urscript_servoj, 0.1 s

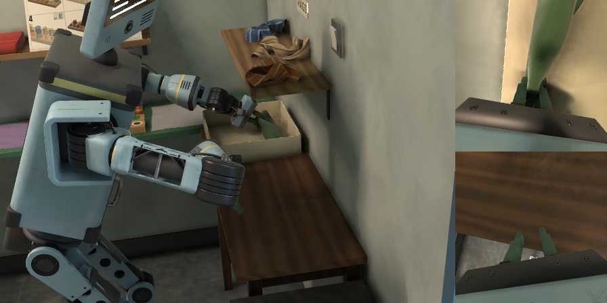R joints 107 36 -113 133 -143 71 87, 399 -96 66, 44 19 -88, 39 -92 0, 33. L joints 48 67 -44 94 -155 26 -40, 597 475 53, 84 0 -55, -55 1 -84, 16. Torso joints 433. Base. Camera 252 -1578 994, 8 89 -45, 99 -13 -8
servoj([1.8661, 0.6352, -1.9757, 2.3246, -2.5006, 1.2364, 1.5255]) # right
rq_move(179) # right
servoj([0.8403, 1.1638, -0.7692, 1.6347, -2.7063, 0.4523, -0.6977]) # left
rq_move(217) # left
set_torso([0.433])
set_base([0.000, 0.000, 0.0000])

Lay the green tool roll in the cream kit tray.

servoj([0.8823, 1.1824, -0.8194, 1.6455, -2.6137, 0.4946, -0.7529]) # left
rq_move(230) # left
